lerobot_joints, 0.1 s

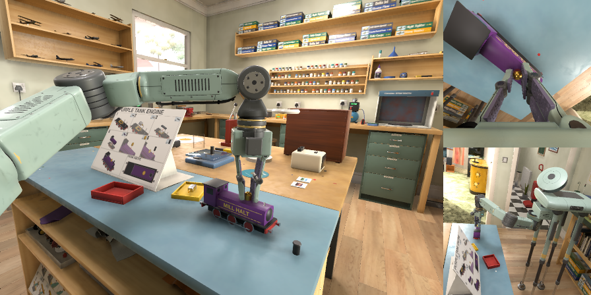R joints -44 110 82 103 69 93 -99, 697 -89 89, 0 0 -100, 62 -78 0, 16. Torso joints 538. Base. Camera 258 -315 294, 80 56 -20, 57 -82 2
{"j1.pos": -43.8, "j2.pos": 110.1, "j3.pos": 82.2, "j4.pos": 102.7, "j5.pos": 68.7, "j6.pos": 92.8, "j7.pos": -99.3, "grip.pos": 13, "t1.pos": 538.1, "forward.pos": 0.0, "left.pos": 0.0, "turn_left.pos": 0.0}

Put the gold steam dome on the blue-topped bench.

{"j1.pos": -43.9, "j2.pos": 110.4, "j3.pos": 82.5, "j4.pos": 102.9, "j5.pos": 68.4, "j6.pos": 92.4, "j7.pos": -131.2, "grip.pos": 10, "t1.pos": 539.3, "forward.pos": 0.0, "left.pos": 0.0, "turn_left.pos": 0.0}
